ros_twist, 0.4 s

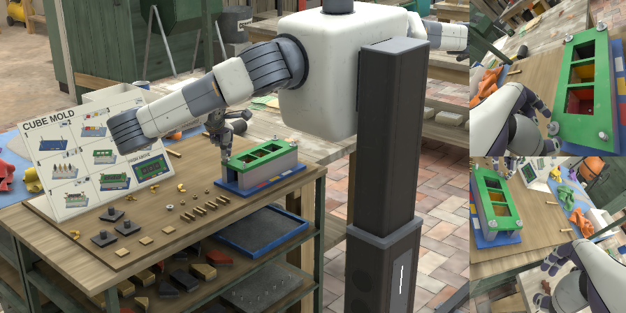R 398 -376 203, 0 0 -100, 74 67 0, 35, tips 15 22 125, 24 71 125, 6 72 125, -10 40 66, -22 39 60. L 447 20 111, 0 -2 -100, -60 80 -1, 19, tips 15 -23 124, 15 -70 125, 7 -43 72, -10 -40 62, -22 -40 56. Base. Camera -837 1092 861, 69 -59 -41, -67 -75 -4

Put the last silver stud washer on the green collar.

right_twist: {linear: {x: 0.000, y: 0.000, z: 0.000}, angular: {x: 0.00, y: 0.00, z: 0.00}}
right_gripper: {position: 0.035}
right_thumb: {thumb_x: 0.000, thumb_y: 0.000, thumb_z: 0.000}
right_index: {index_x: 0.000, index_y: 0.000, index_z: 0.000}
right_middle: {middle_x: 0.000, middle_y: 0.000, middle_z: 0.000}
right_ring: {ring_x: 0.000, ring_y: 0.000, ring_z: 0.000}
right_little: {little_x: 0.000, little_y: 0.000, little_z: 0.000}
left_twist: {linear: {x: -0.001, y: 0.048, z: 0.056}, angular: {x: 0.00, y: 0.00, z: 0.00}}
left_gripper: {position: 0.019}
left_thumb: {thumb_x: 0.000, thumb_y: 0.000, thumb_z: 0.000}
left_index: {index_x: 0.000, index_y: 0.000, index_z: 0.000}
left_middle: {middle_x: 0.000, middle_y: 0.000, middle_z: 0.000}
left_ring: {ring_x: 0.000, ring_y: 0.000, ring_z: 0.005}
left_little: {little_x: 0.002, little_y: 0.000, little_z: 0.004}
cmd_vel: {linear: {x: 0.000, y: 0.000}, angular: {z: 0.000}}
